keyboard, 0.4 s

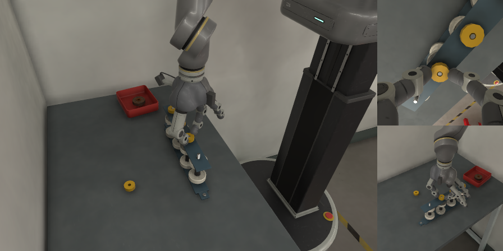R 14 507 584, 0 100 0, 57 0 82, 22, tips 0 -24 176, 30 117 163, 0 21 177, -30 116 164. Base. Camera 629, 2 63 77, 100 -2 0

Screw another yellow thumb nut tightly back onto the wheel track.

> e28 x15 index 0 -9 6 middle 0 -1 0 ring 0 -9 6
